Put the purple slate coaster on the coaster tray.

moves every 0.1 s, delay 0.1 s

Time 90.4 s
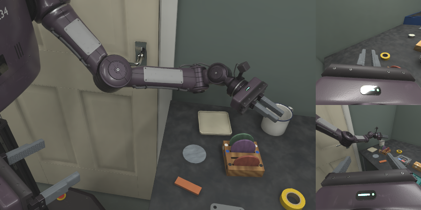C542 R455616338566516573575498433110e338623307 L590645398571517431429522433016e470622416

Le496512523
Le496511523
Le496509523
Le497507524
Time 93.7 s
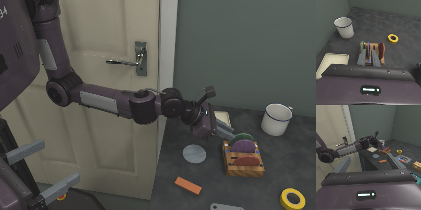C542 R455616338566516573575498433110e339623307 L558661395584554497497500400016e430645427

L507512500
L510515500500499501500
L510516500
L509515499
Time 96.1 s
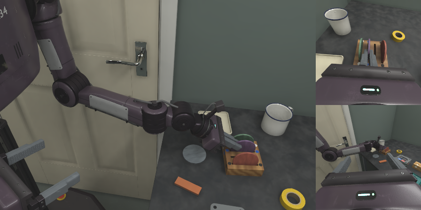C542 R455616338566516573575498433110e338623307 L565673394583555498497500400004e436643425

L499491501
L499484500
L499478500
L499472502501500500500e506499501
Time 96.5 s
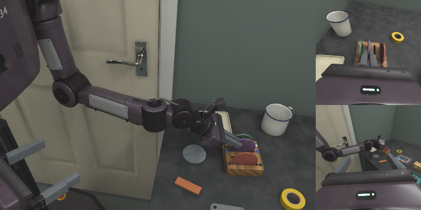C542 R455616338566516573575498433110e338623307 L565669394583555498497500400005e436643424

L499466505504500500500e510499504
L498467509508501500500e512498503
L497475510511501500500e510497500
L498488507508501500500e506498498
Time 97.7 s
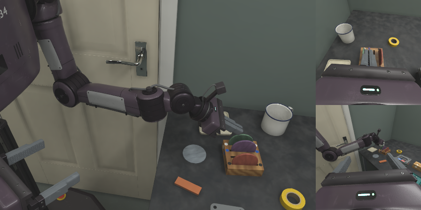C542 R455616338566516573575498433110e338623307 L563658395584555498496504400009e436643424

L499509500497500500500
hold
hold
L499499501
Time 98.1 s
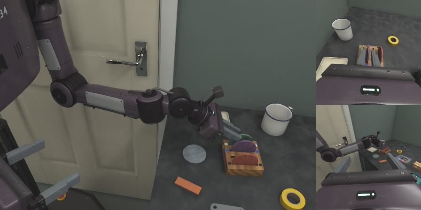C542 R455616338566516573575498433110e339623307 L563661395584555496496500400016e434644425

hold
L499500501
L499504501
L500509501
L501513501
L502516501
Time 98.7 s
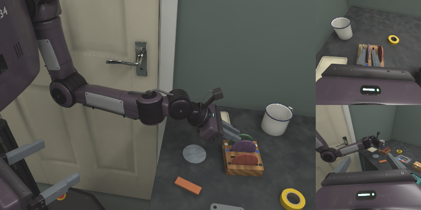C542 R455616338566516573575498433110e339623307 L563663394584555496496500400016e434644425

L503517501
L504515500e506500502
L505512501
L504509502
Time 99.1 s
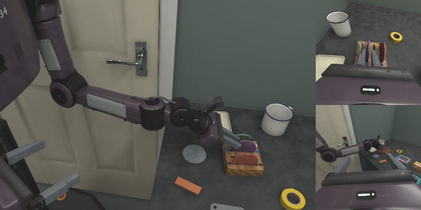C542 R455616338566516573575498433110e339623307 L564670394584555496496500400016e434644425

L502505501
hold
L499499501
hold
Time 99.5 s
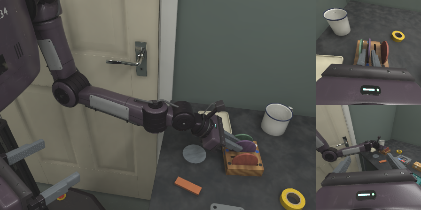C542 R455616338566516573575498433110e338623307 L566673394584555496496500400016e435643425

L499499501500500500484
hold
hold
hold
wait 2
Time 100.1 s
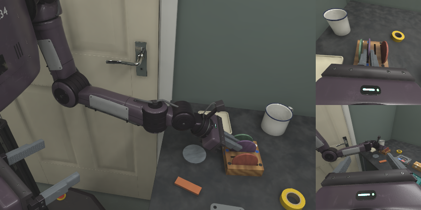C542 R455616338566516573575498433110e339623307 L566673394584555496496500400005e435643425

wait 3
L499496501
L499493501
L500488501
L500483501
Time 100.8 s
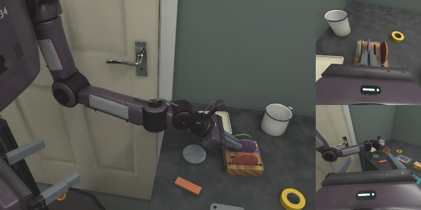C542 R455616338566516573575498433110e339623307 L566672394584555496496500400004e435643424

L499480501
L499480501
L500482501e505499502
L500486501
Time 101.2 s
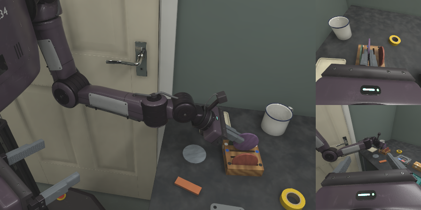C542 R455616338566516573575498433110e339623307 L566664394584555496496500400004e436643424

L499493502
hold
L499499501
hold
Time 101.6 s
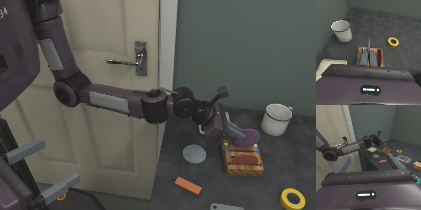C542 R455616338566516573575498433110e338623307 L566661394584555496496500400004e437643424

L499497501
L499488503502500500500
L498478505504500500500
L497475509509500500500
L496477514515499500500
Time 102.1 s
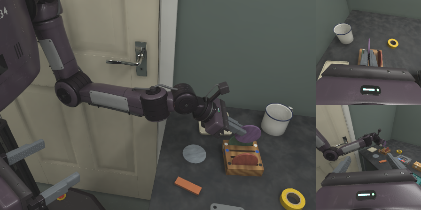C542 R455616338566516573575498433110e338623307 L565656395584555498496503400004e438643424

L495482517518499501500e522496515
L494486519518499502500
L493490521518500504500
L493493522518500504500
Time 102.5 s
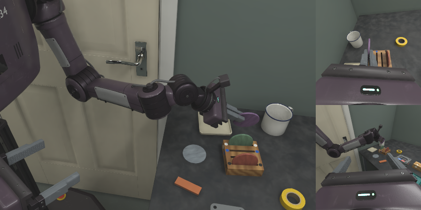C542 R455616338566516573575498433110e338623307 L563648401583555512496527404004e446641430

L492496523518500505500
L491499524517500506500
L492502524517501506500
L492506524517501507500e502499498
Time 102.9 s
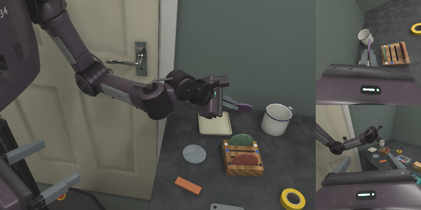C542 R455616338566516573575498433110e338623307 L560646411579556527493551414004e452639434

L491510523517501508500e495501489
L490513522516502508500e491503487
L491515521516502509500e489503487
L492517519515502509500e489502486
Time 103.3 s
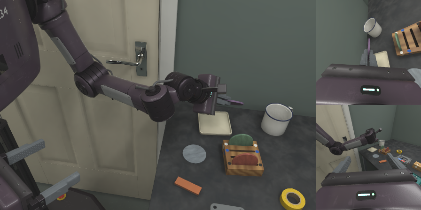C542 R455616338566516573575498433110e338623307 L557650421573556539483570431004e450640432

L493521517515503510500e489501486
L494525516514504510500e489501486
L495526513513505510500e490500486
L495527509512505510500e492500487
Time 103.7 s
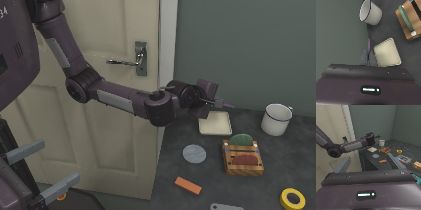C542 R455616338566516573575498433110e338623307 L554660428566557549469580449004e445641426

L496525506509504507500e495500493
L498521503506503504500
L499512502
hold
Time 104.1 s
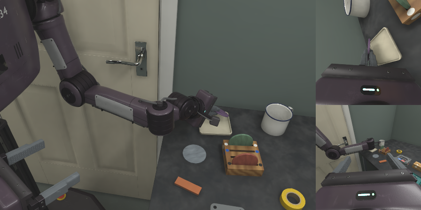C542 R455616338566516573575498433110e338623307 L553671430563557553457582463004e442641423

hold
hold
L498504501
L498508500499500501500
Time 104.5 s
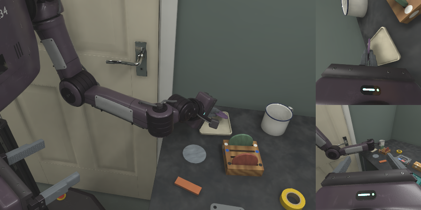C542 R455616338566516573575498433110e338623307 L553672430563557553457582464004e442641423

L498509500
L499508500
L499506501
L499504501
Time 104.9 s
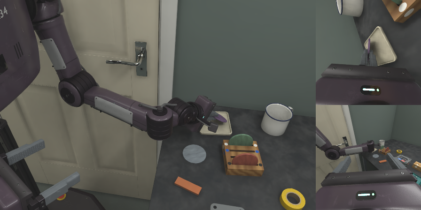C542 R455616338566516573575498433110e338623307 L552676430562558553456582463004e441641423

hold
hold
hold
L499500501500500500540
L500500501500500500540
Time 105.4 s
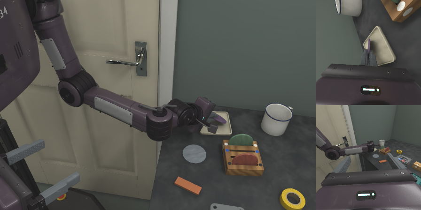C542 R455616338566516573575498433110e338623307 L552677430562558553456582463004e441641423

L500499501500500499540
L499499501500500499540
L499499501500500500535
hold
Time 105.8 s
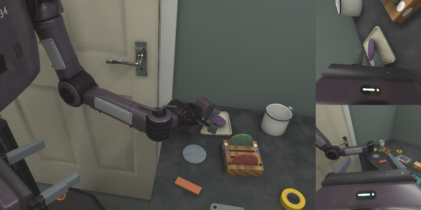C542 R455616338566516573575498433110e338623307 L552677430563557553456582463037e441642423

hold
hold
L497501500498500502500e504500502
L495502498495500506500e506499502
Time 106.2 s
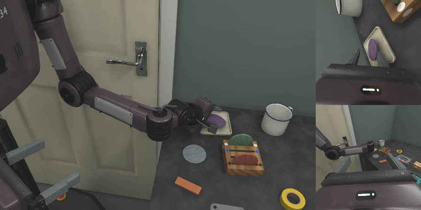C542 R455616338566516573575498433110e338623307 L552677430562558552456582463050e441641423

L494503497493500508500
L494503497493499507500
L495501497495500505500
L495499497e503499501
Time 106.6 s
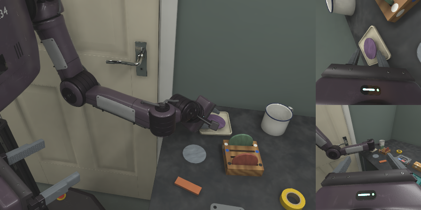C542 R455616338566516573575498433110e338623307 L550678428556569547448573455050e442641423

L494496497500501500500e500501505
L494491497501502498500e495502502
L494483495502505497500e490503499
L492475493504507496500
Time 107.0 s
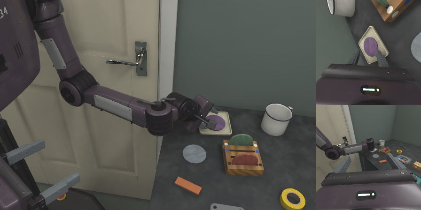C542 R455616338566516573575498433110e338623307 L548676426558568545447573457050e441641424

L491469492504508494500
L490466491504508494500
L490468492503507495500
L492474494503505496500
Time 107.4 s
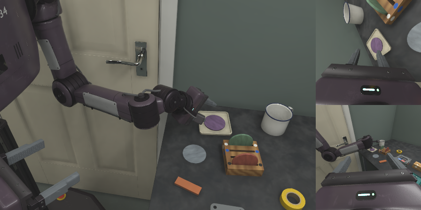C542 R455616338566516573575498433110e338623307 L544662422568560541449580468050e435643425

L495484497502503498500
L498493499
hold
hold
